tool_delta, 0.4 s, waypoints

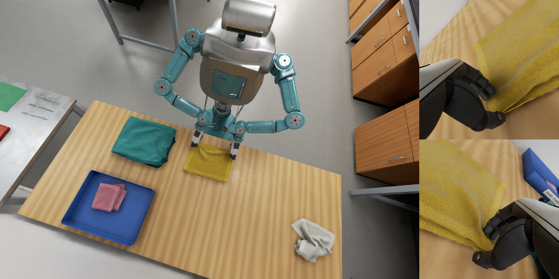R -2 1061 392, 4 100 6, -51 7 -86, 34, tips 15 22 124, 21 72 125, 4 72 126. L 227 1060 325, 1 100 7, 7 -7 100, 33, tips 15 -23 124, 21 -71 125, 4 -71 125. Base. Camera 1887, 7 93 36, 100 -7 0

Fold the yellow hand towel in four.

R491487501t500500500i500501500m500500500 L494516502500500500501t500501500m500500500 B500500500
